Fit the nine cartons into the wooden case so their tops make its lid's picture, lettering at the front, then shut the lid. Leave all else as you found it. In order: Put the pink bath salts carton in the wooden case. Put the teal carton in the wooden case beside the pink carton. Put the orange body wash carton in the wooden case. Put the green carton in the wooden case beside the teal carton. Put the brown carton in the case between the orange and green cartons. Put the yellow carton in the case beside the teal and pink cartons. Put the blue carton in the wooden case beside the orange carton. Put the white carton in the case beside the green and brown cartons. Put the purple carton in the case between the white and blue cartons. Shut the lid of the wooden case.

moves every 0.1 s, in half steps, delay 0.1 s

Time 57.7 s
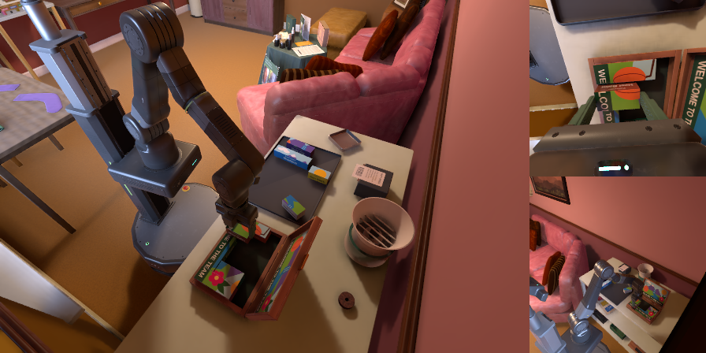C549 R482678349500600500588500452078e440558403

R498516501
R500518500
R499518503
R498518505
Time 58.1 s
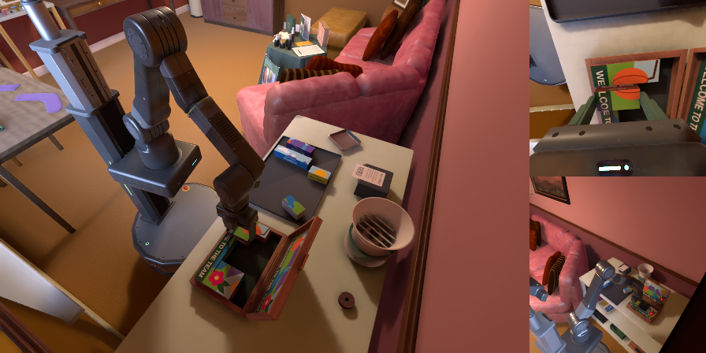C549 R483682349500600500588500452078e442559402

R498516505
R498512505
R499506503500500500504
hold
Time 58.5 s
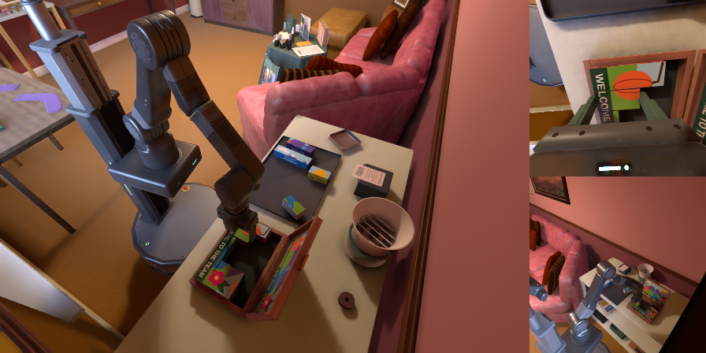C549 R482686349500600500588500452078e443561401

R498500501
hold
hold
hold
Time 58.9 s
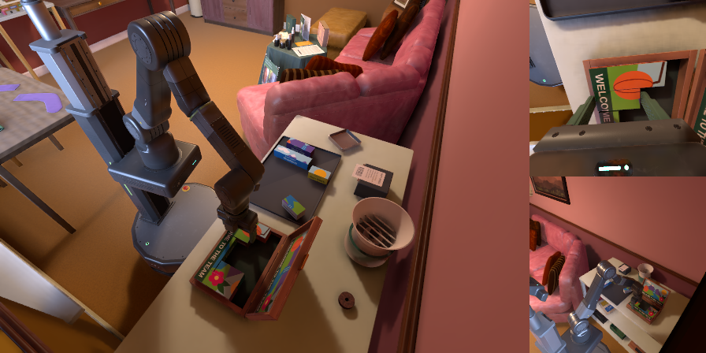C549 R482686349500600500588500452082e444561401

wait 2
R499484503
R502468504
R515458515
R530458531
R558462556
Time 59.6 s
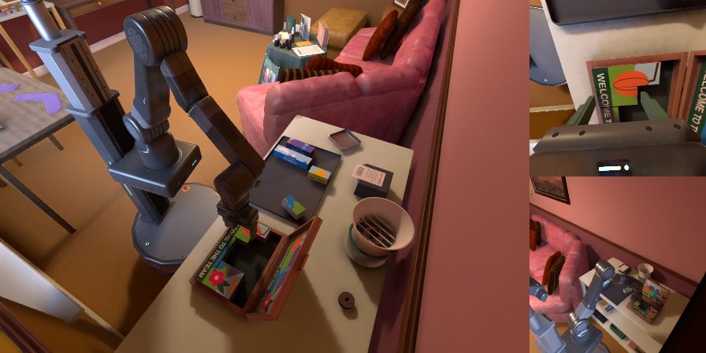C549 R484681350500600500588500452082e442559403

R580468577500500500515
R594478591
R598486594
R600492595
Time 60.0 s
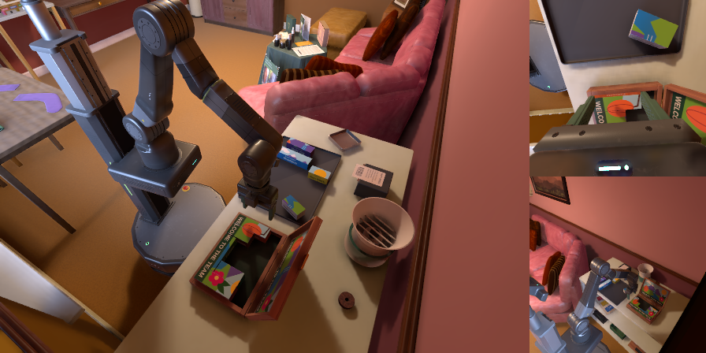C549 R499674365500600500588500452091e445557413

R600494595
R600494595
R600494595
R602494594501502497500
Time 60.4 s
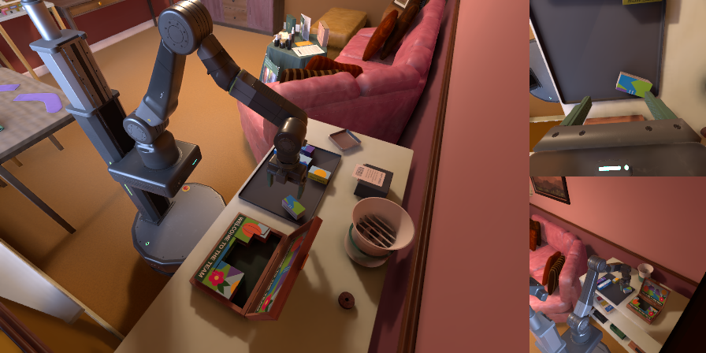C549 R521673385499600500588501452097e455561422

R599498593
R597502592
R592506585
R574512569
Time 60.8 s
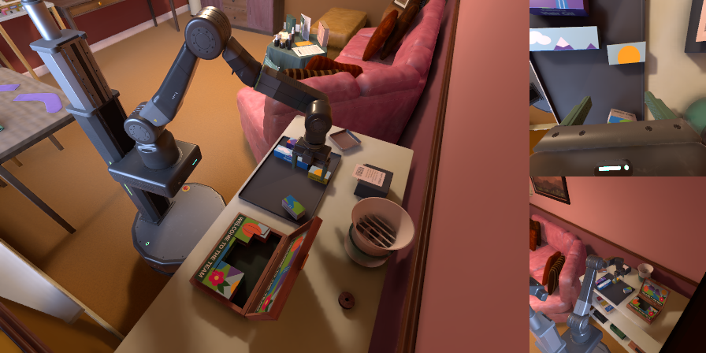C549 R543673405500600500587500451097e466569431

R550520548
R525522524
R508520508
R500514500
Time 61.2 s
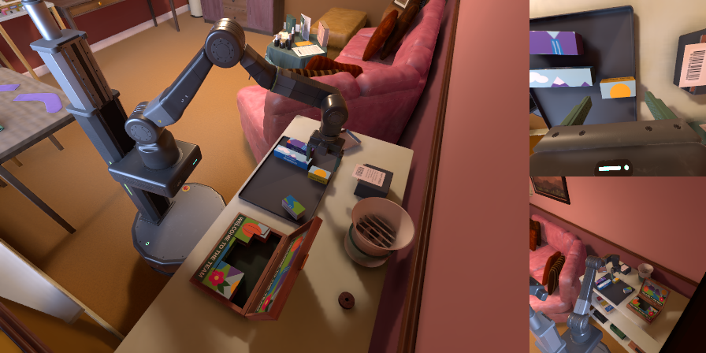C549 R555677416500600500587500451097e474576437

R498508501500500500500
hold
hold
hold
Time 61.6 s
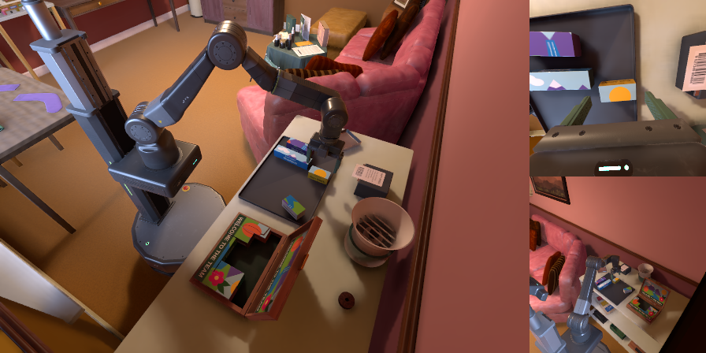C549 R555679416500600500587500451097e475578437

hold
hold
R497498497
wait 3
R497512497
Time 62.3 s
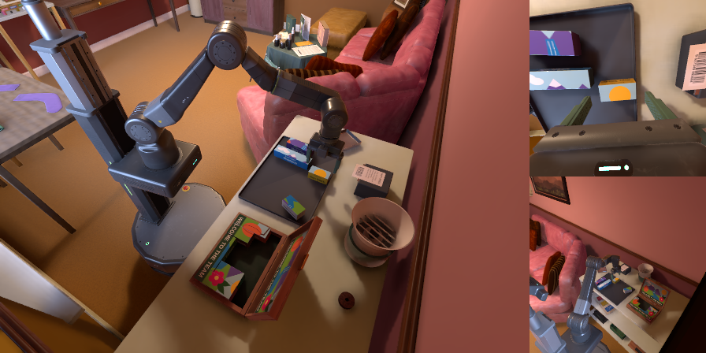C549 R555679416500600500587500451097e475577437

R496524495
R497532497
R499532498
R497526499
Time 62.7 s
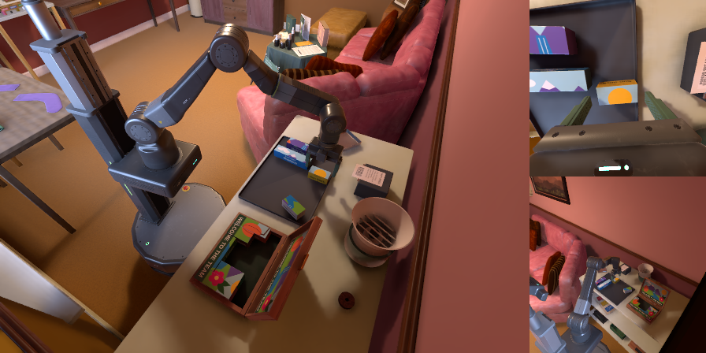C549 R554685416500600500587500451097e476579436

R497518499
R498510501
R498506501
hold
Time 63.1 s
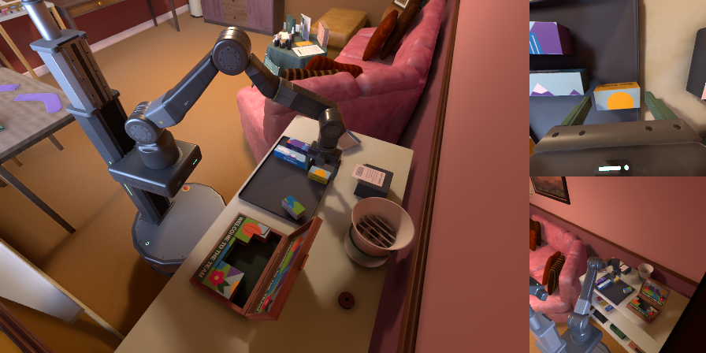C549 R554688415500600500587500451097e478581436

hold
R499496498500500500497
R499498498500500500496
hold
R498498501
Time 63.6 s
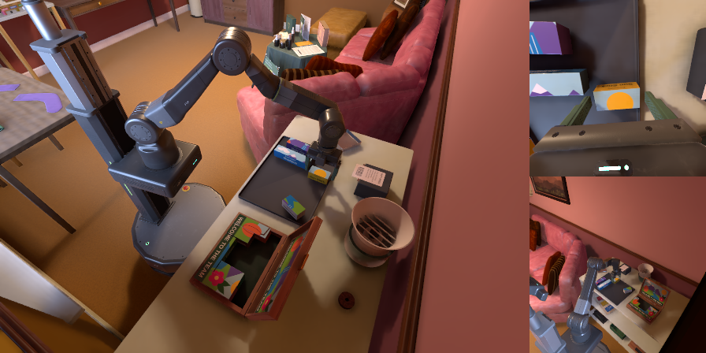C549 R554689415500600500587500451097e478581436

hold
R498498501500500500497
hold
R497498499500500500497
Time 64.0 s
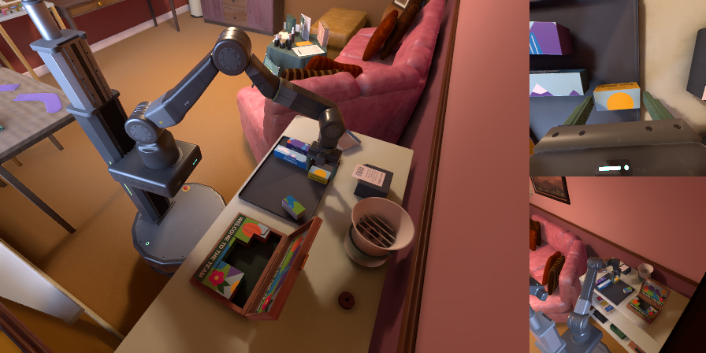C549 R554689416500600500587500451090e478581436

hold
R497498499499500498497
hold
R500498500500500500497
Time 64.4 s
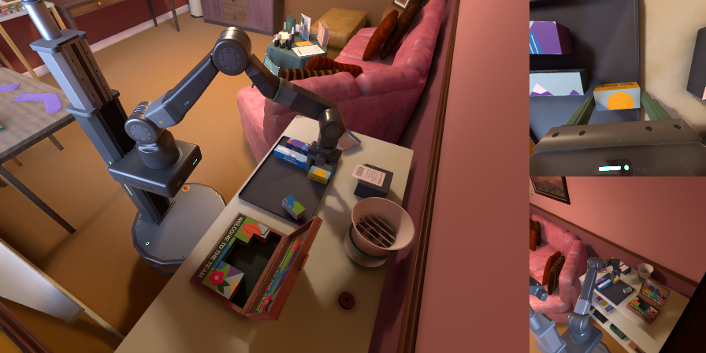C549 R554689415500600500587500451084e478581436

hold
R498498501500500500497
hold
R498498501500500500497
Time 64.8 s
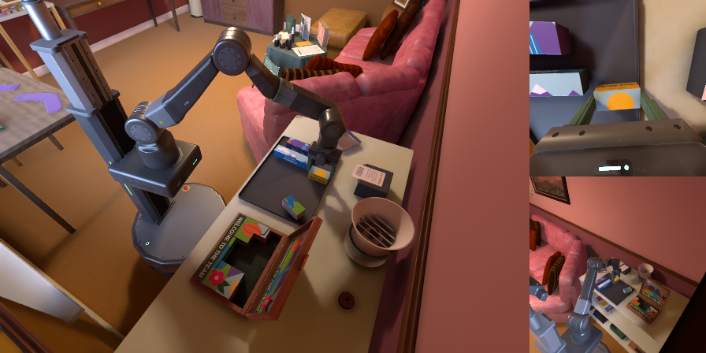C549 R555689415500600500587500451078e478581436

hold
hold
R497482499500500500496
R497464497500500500509
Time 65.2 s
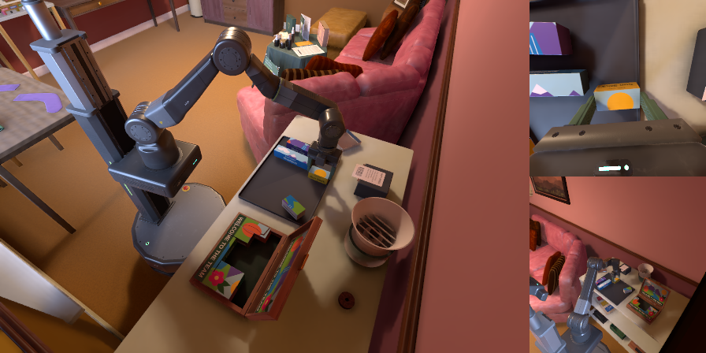C549 R555689416500600500587500451077e478581436

R489442489
R477434475502504499500
R455440449502512499500
R435458423500522500500
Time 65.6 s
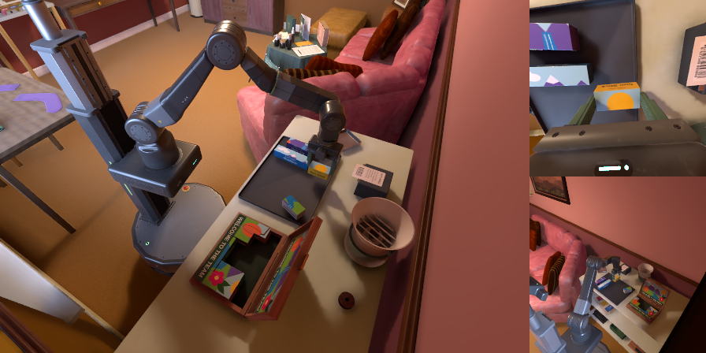C549 R553680414500600500587500451077e474576435

R419476404500538500500
R412486394500550500500
R410490388500558500500
R414492386498560501500
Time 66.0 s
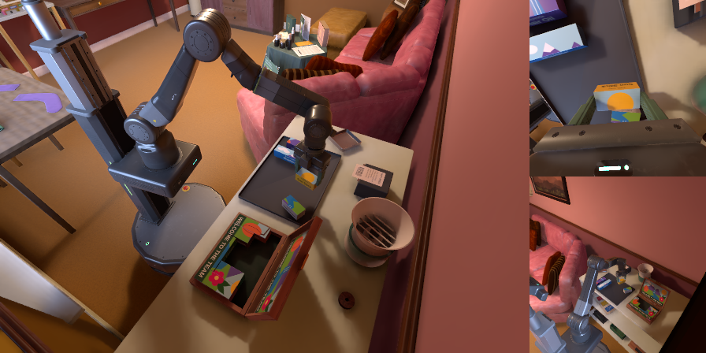C549 R537673394501600501571500430078e463567426

R417492383498562501500
R420490382498562501500
R422490381501560502500
R426490379501560502500
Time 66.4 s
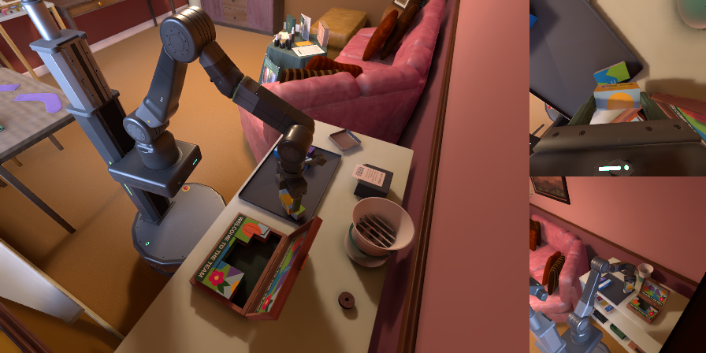C549 R519671369501600500533500406078e455563414

R429492376500562500500
R431492375498562501500
R435490375498560501500
R439490374498556501500
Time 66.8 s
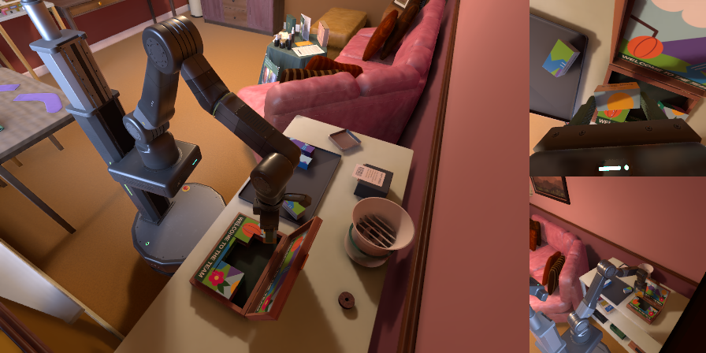C549 R504670343500600501488501401078e449564401

R441494375500546500500
R446498382500532500500
R459508407498518501500
R471520436498508501500
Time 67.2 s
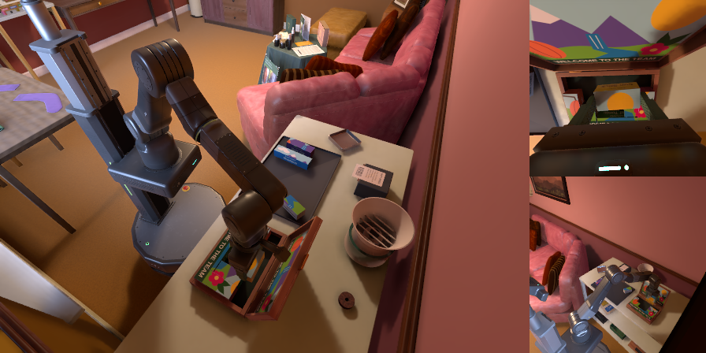C549 R492669316500600501455501411078e446571386

R484524468
R494522490
R498514501
R500508504
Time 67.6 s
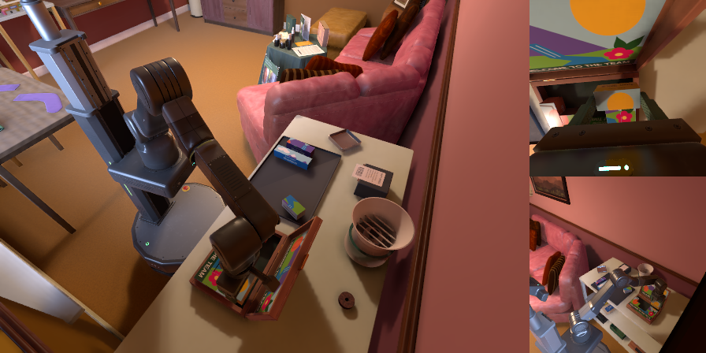C549 R488674306500600501452500412078e446576379

hold
hold
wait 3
R500498504
hold
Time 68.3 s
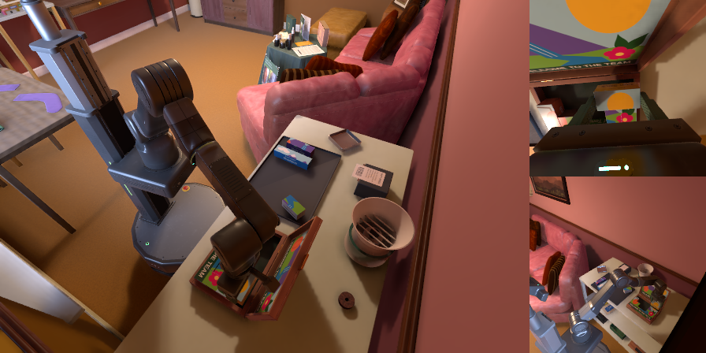C549 R488675307500600500452500412078e446576379

hold
R499496503
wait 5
R498502501
R496506502
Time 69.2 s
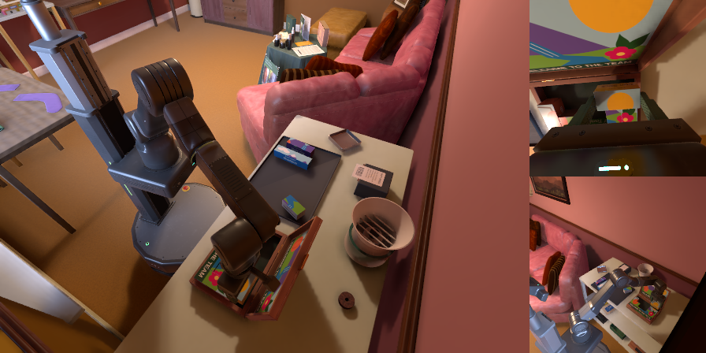C549 R488675307500600500452500412078e446576379

R496508502
R497508503
R499510503
R499512503
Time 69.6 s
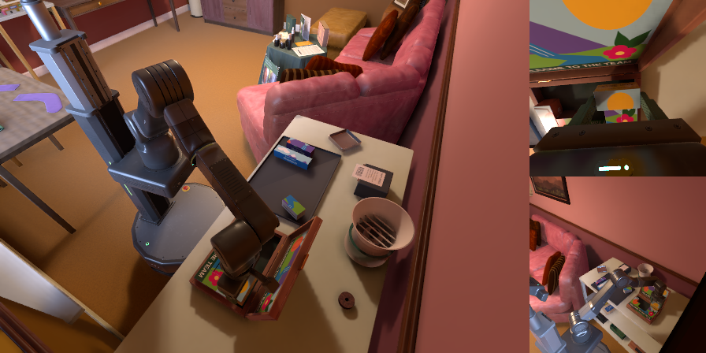C549 R487677307500600500452500412078e446577379

R499512503
R497514503
R497514503
R499516503
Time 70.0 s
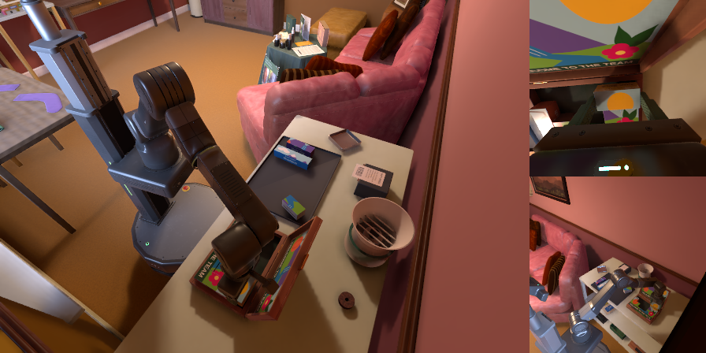C549 R487680307500600500452500412078e447578378

R498514501
R498512501
R497510499
R497510499
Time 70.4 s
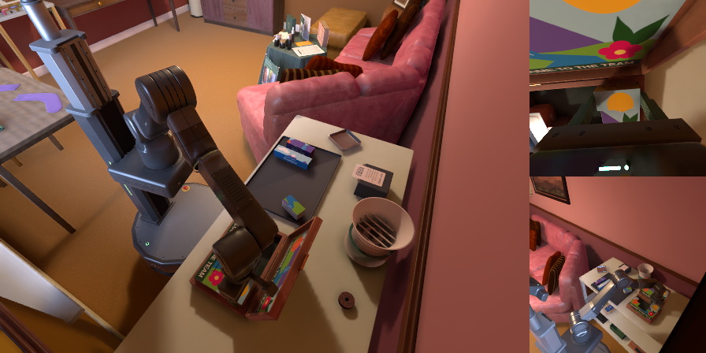C549 R487684307500600500452500412078e448579377

R498508501
R499504503500500500510
R499502503500500500505
hold
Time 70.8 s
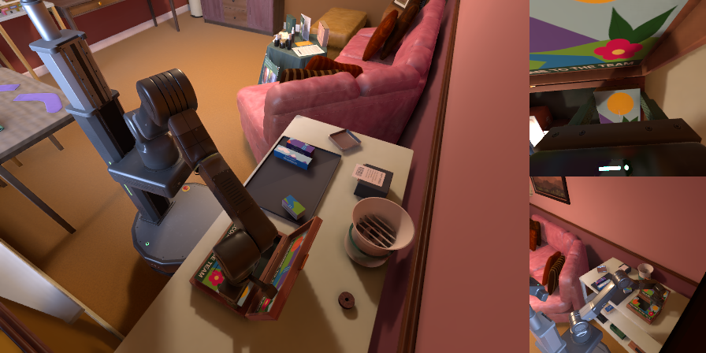C549 R487686307500600500452500412078e448581376

hold
hold
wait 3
R499484503
R500468506
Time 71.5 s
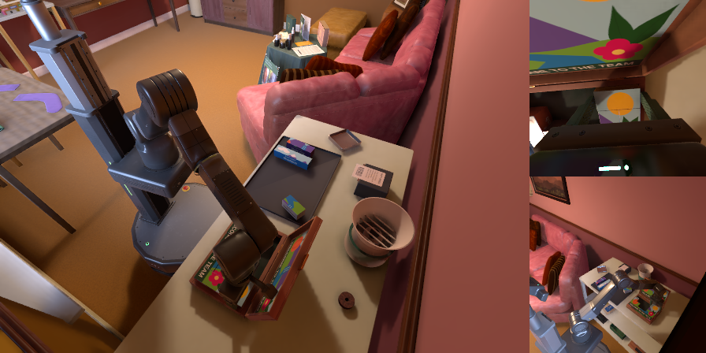C549 R487686307500600501452500412083e448581376

R504458520
R511456541
R523460575
R535468605500500500497
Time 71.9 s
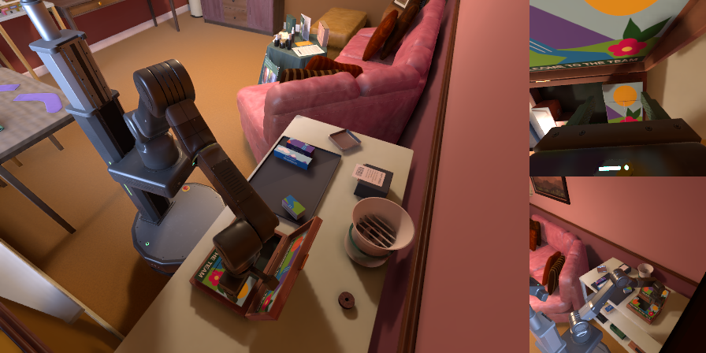C549 R488679311500600501452500412083e447576381

R541478624500502500500
R541486630
R540492633500502500500
R542494632500502500497
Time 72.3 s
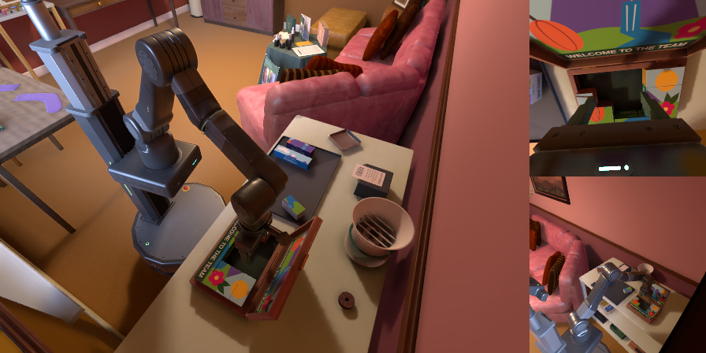C549 R495675331500600500451500413083e448566396

R542494632
R542496632502502499497
R542496632502504499500
R541496630502504499497
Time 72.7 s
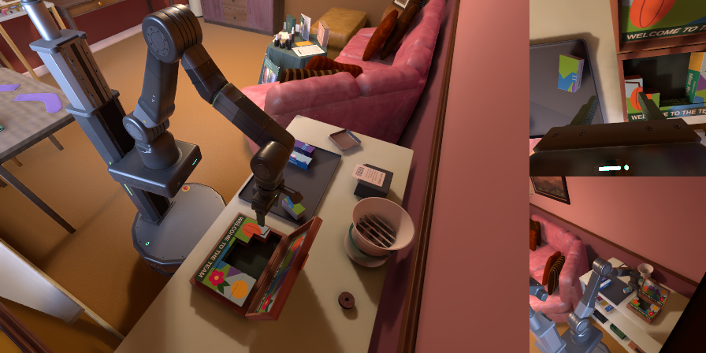C549 R505674363500600500450500413074e449560411

R541496630
R542494632500502500497
R540494633500502500500
R541496630502502499497
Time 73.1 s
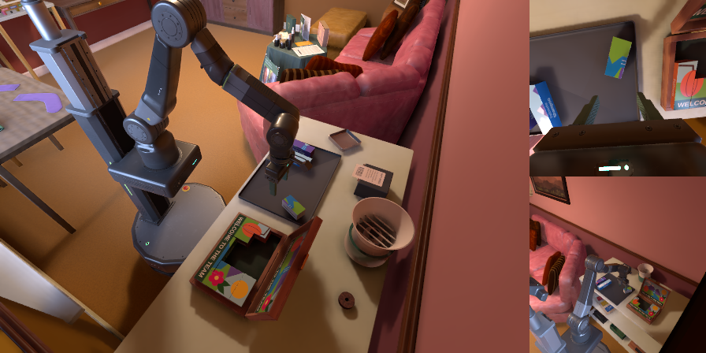C549 R515673391500600500448499415068e450557425

R540496628502502499500
R541498630502502499497
R540502626501502497500
R538508618502502499497
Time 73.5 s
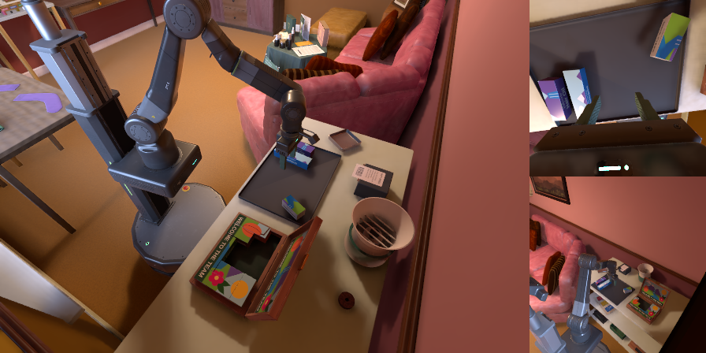C549 R524672419500600500447500415062e453557438

R530514594
R521520565500500500497
R509522533
R503520512
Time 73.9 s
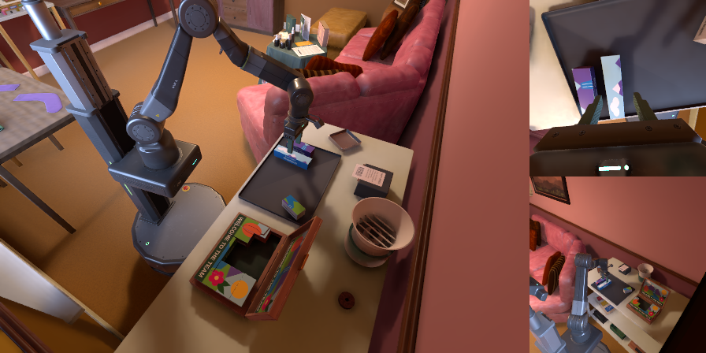C549 R530676439499600500446499416056e457561448

R499514498
R497508497
hold
hold
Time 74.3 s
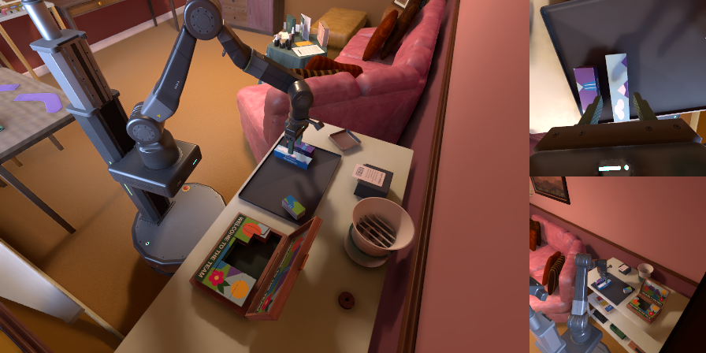C549 R531679441500600500446500416056e459562449

hold
hold
hold
R498500496
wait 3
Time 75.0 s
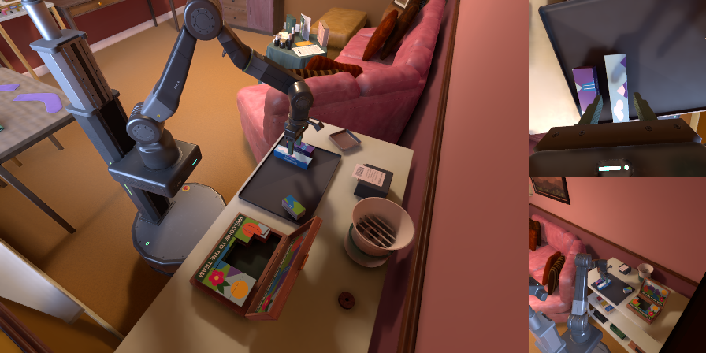C549 R531679440500600500446500416056e459562449

R497510497
R497522497
R497530497
R497532499
R497528499
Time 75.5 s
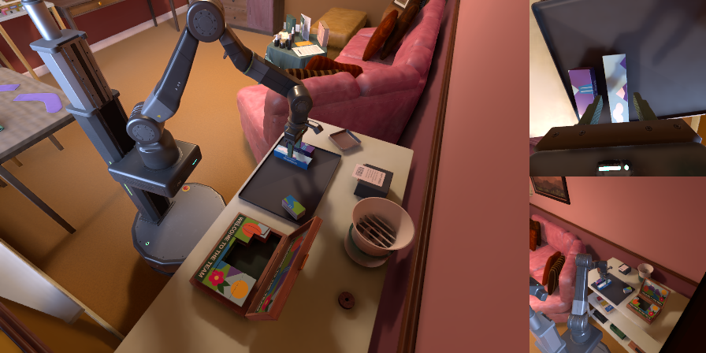C549 R531683440500600500446500416056e461564449

R497518499
R497510499
hold
hold
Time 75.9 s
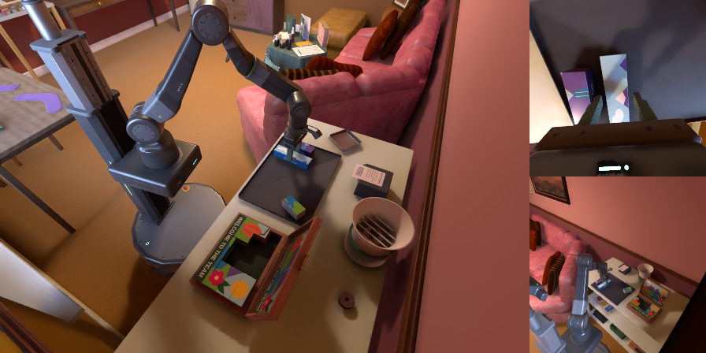C549 R531688440500600500446500416056e464566449

R498498501502500499497
hold
R497500499
hold
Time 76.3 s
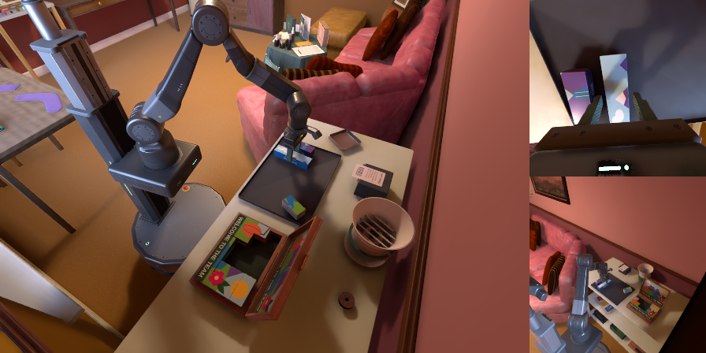C549 R531688440500600501446500416056e464566449

hold
R497498499500500500497
hold
R498498501499500498497
